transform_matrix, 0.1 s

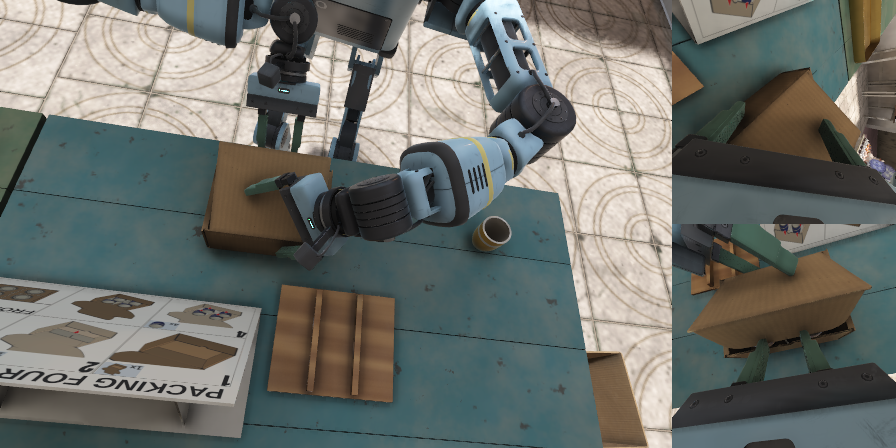R 492 3 101, 63 10 -77, 16 -99 0, 44. L 616 28 94, -1 -70 -72, -51 -61 60, 104. Base. Camera 879 104 697, -44 4 -90, -23 96 16
right matrix: 0.763 0.160 0.626 0.492 0.122 -0.987 0.103 0.003 0.634 -0.002 -0.773 0.101; gripper: 0.044
left matrix: 0.858 -0.513 -0.012 0.616 -0.374 -0.610 -0.698 0.028 0.350 0.604 -0.716 0.094; gripper: 0.104
base: 0.000 0.000 0.000

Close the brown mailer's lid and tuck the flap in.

right matrix: 0.763 0.156 0.627 0.496 0.120 -0.988 0.101 0.004 0.635 -0.002 -0.772 0.101
left matrix: 0.858 -0.514 -0.024 0.614 -0.390 -0.620 -0.680 0.028 0.334 0.593 -0.733 0.089
